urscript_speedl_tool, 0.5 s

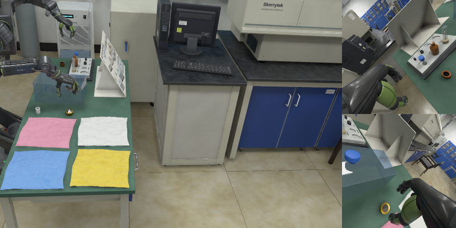R -468 987 1638, 0 100 0, 83 0 56, 63, tips 15 8 124, 23 86 126, 7 86 125, -10 40 66, -21 39 59. L -643 953 2360, 1 100 0, -100 1 8, 46, tips 15 -16 125, 24 -77 126, 6 -77 125, -10 -40 66, -21 -39 60. Base. Camera 1918, 5 55 84, 100 -9 0

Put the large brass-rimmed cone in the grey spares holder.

speedl(in_tool([-0.010, -0.009, 0.097, 0.00, 0.00, 0.00]), a=5) # right
rq_move(87) # right
set_thumb([0.000, 0.000, 0.000]) # right
set_index([0.000, 0.000, 0.000]) # right
set_middle([0.000, 0.000, 0.000]) # right
set_ring([0.000, 0.000, 0.000]) # right
set_little([0.000, 0.000, 0.000]) # right
speedl(in_tool([0.000, 0.000, 0.000, 0.00, 0.00, 0.00]), a=5) # left
rq_move(133) # left
set_thumb([0.000, 0.000, 0.000]) # left
set_index([0.000, 0.000, 0.000]) # left
set_middle([0.000, 0.000, 0.000]) # left
set_ring([0.000, 0.000, 0.000]) # left
set_little([0.000, 0.000, 0.000]) # left
set_base([0.000, 0.000, 0.000])
